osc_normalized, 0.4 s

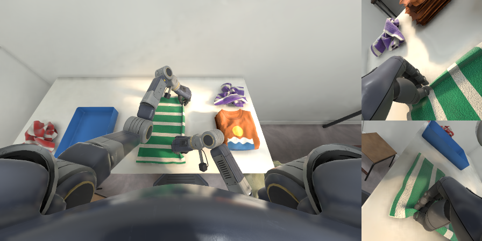R 245 12 17, 1 10 -100, 8 99 10, 1, tips 14 30 124, 21 46 124, 4 45 124, -13 47 122, -27 49 109. L 554 -20 16, 1 5 -100, 8 100 5, 0, tips 16 -38 125, 22 -53 126, 4 -49 126, -13 -47 122, -28 -49 109. Base. Head 0 62. Camera 95 -1 646, 47 0 -88, 0 -100 0

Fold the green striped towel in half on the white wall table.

[0.001, 0.015, 0.040, -0.021, -0.005, -0.001, 1.00, 0.000, 0.006, -0.001, 0.000, 0.000, 0.000, 0.000, 0.000, 0.000, 0.000, 0.000, 0.000, 0.000, 0.000, 0.000, 0.002, 0.015, 0.037, -0.020, -0.004, -0.001, 1.00, 0.000, 0.000, 0.000, 0.000, 0.000, 0.000, 0.000, 0.000, 0.000, 0.000, 0.000, 0.000, 0.000, 0.000, 0.000, 0.000, 0.000, 0.000, 0.000, 0.000]
